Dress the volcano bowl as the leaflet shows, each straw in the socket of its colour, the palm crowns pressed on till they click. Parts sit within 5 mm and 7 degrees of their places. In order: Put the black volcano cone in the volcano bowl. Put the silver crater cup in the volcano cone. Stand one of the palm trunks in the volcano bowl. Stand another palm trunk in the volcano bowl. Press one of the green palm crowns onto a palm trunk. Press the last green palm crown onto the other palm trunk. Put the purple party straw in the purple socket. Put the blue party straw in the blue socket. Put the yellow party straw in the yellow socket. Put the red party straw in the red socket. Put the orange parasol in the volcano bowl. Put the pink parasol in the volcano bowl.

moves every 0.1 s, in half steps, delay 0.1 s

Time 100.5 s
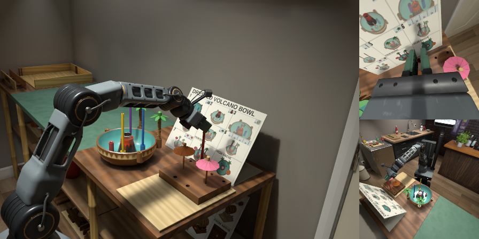C522 R534613513571563531539501408010e440569438

R500498500
R500484500
R500468500
R500452500
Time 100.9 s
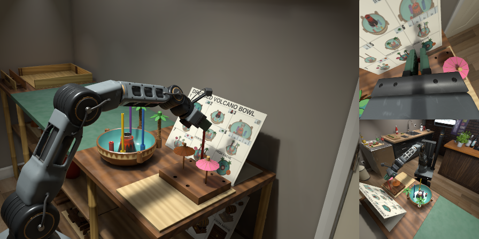C522 R534611513571563531539501408009e440569438

R500440500
R500424500
R496410501500498500500
R489398504500494500500
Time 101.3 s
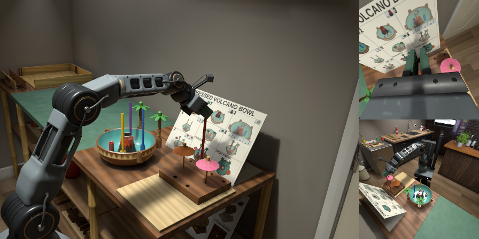C522 R534597513571563531539501408009e439568437

R482390507500492500500
R473390511500492500500
R464394515500490500500
R453402521500488500500
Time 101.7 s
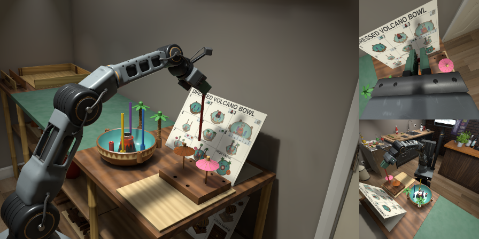C522 R529572516569563536545501411009e440569439

R440406524500486500500
R426422530500484500500
R413434533500482500500
R405452535500482500500
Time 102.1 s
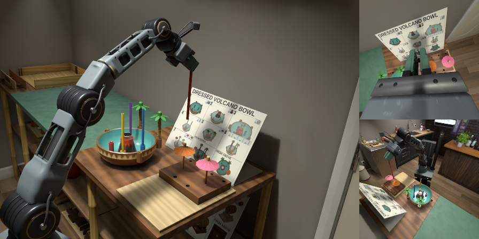C522 R516556520565563542554501416009e440571444

R398468538500482500500
R393486541500480500500
R391500541500480500500
R393516541500480500500
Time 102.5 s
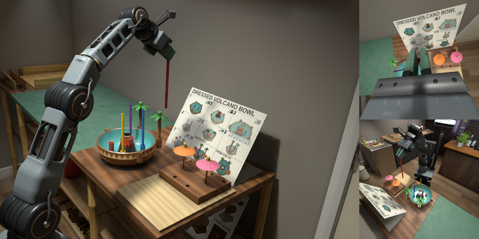C522 R494550528559563551565501424009e432569444

R394526539500482500500
R396538538500482500500
R400544536502482500500
R405554535502482500500
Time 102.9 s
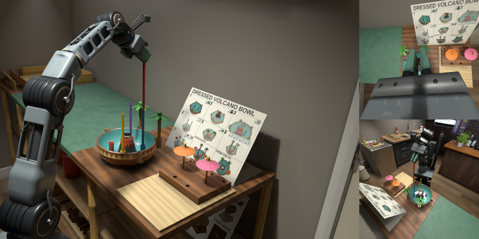C522 R472556536552563558574500433009e422564437

R409560534500484502500
R413570533500484502500
R420576530500486500500
R427584526500490500500
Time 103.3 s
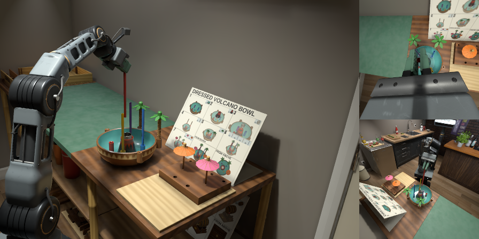C522 R453570543545563564582501442009e417561431

R436590523500492502500
R452590516500494502500
R467584510500494500500
R483566505
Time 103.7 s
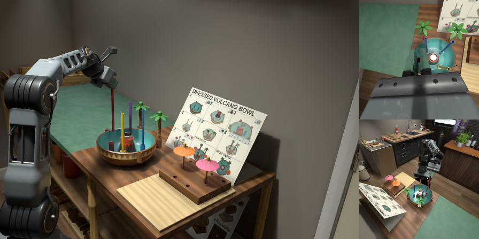C522 R440590548541562566585501447009e414561430

R493546503
R500522500
R500508500
hold
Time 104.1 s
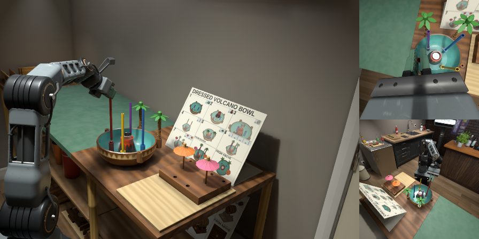C522 R439597548541563567585501447009e414561430

hold
R500504498498500502500
R499508496
R501512496
R500516498
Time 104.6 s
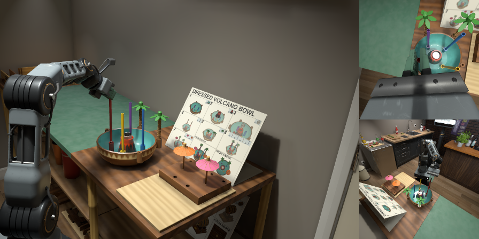C522 R439598548540564566585501447009e414561430

R500524500
R500532500
R500542500
R500546500
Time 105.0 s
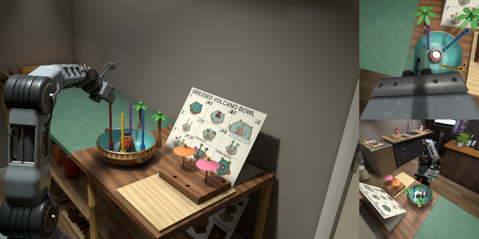C522 R439603547540563566585501447009e414561430

R500540500
R498528500
R500516498
hold
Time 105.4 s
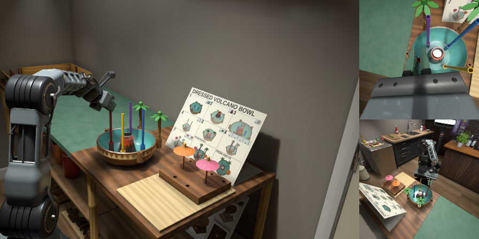C522 R439611547540563566585501447009e414561431

hold
hold
R500500500500500500520
hold
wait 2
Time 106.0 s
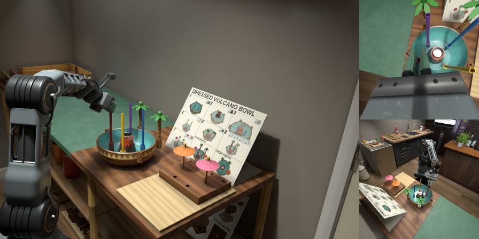C522 R439611547540563566585501447009e414561431

hold
hold
hold
hold
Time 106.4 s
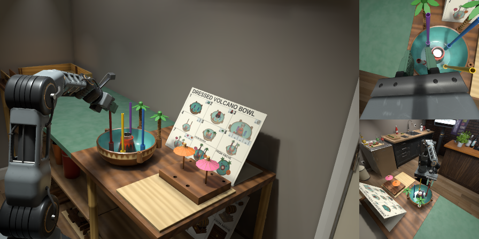C522 R439611547540563566585501447029e414561431

R498498500
R495488493
R493474486
R488460477
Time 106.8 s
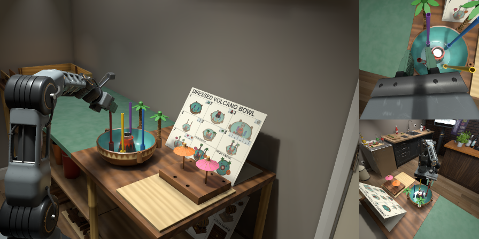C522 R438610546540563566585501447029e414561429

R492454472500500502507
R514456464500502502500
R544464458498504500500
R569476451498508500500
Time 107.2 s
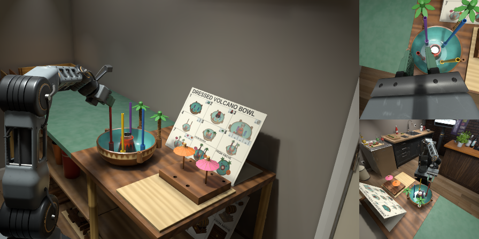C522 R439601540540564566585501447030e414559422

R587484447500512500500
R597494445500516500500
R601500448498518502500
R601504448498520502500
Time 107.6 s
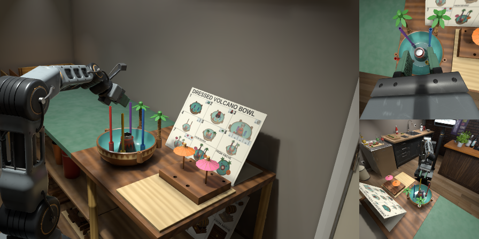C522 R458598529546564561579501439036e414559416

R603508448498522502500
R600512449498524500500
R602516452498524500500
R602522454498522500500
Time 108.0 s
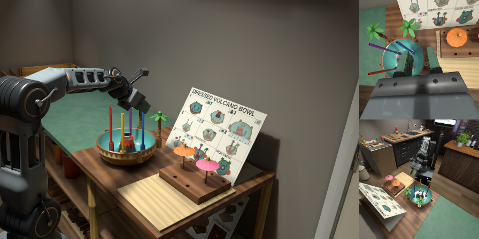C522 R477599519553565554571501429036e415559416

R602526454500520500500
R597534457500518500500
R594542460498516502500
R579552472498512500500
